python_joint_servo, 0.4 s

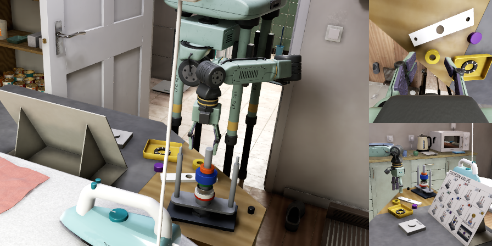R joints -99 102 77 125 -107 -93 -46, 541 214 93, 0 1 -100, 31 -95 -1, 65. Torso joints 585. Camera 1670 732 760, -80 -42 -43, -50 86 8
arm.servo_j([-1.721, 1.788, 1.348, 2.179, -1.867, -1.626, -0.802])
arm.gripper.move(0.065)
torso.move(0.585)

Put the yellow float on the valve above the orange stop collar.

arm.servo_j([-1.752, 1.743, 1.425, 2.275, -1.793, -1.574, -0.841])
